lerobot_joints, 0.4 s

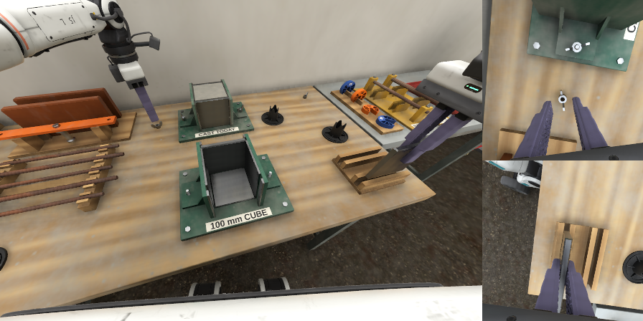R joints 143 74 -125 112 -72 101 -66, 369 -380 911, 0 0 -100, 98 21 0, 10. L joints 107 18 -122 36 -59 88 -47, 637 271 856, 0 0 -100, -86 -50 0, 34. Torso joints 212. Base. Head -3 50. Camera 147 -5 1176, 64 -3 -77, -5 -100 0
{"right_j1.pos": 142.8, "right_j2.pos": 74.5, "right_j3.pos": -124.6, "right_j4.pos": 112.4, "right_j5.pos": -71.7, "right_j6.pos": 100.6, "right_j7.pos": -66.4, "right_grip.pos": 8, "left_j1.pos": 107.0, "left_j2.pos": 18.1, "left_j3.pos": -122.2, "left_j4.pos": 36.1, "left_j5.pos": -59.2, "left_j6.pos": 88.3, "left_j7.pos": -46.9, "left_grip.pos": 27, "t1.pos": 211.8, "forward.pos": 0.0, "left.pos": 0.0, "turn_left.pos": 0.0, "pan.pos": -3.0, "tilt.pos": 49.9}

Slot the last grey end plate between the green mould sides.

{"right_j1.pos": 145.9, "right_j2.pos": 64.2, "right_j3.pos": -118.0, "right_j4.pos": 110.9, "right_j5.pos": -60.6, "right_j6.pos": 103.9, "right_j7.pos": -57.4, "right_grip.pos": 0, "left_j1.pos": 107.0, "left_j2.pos": 18.3, "left_j3.pos": -122.2, "left_j4.pos": 36.4, "left_j5.pos": -59.2, "left_j6.pos": 88.1, "left_j7.pos": -46.8, "left_grip.pos": 27, "t1.pos": 212.2, "forward.pos": 0.0, "left.pos": 0.0, "turn_left.pos": 0.0, "pan.pos": -3.0, "tilt.pos": 49.9}
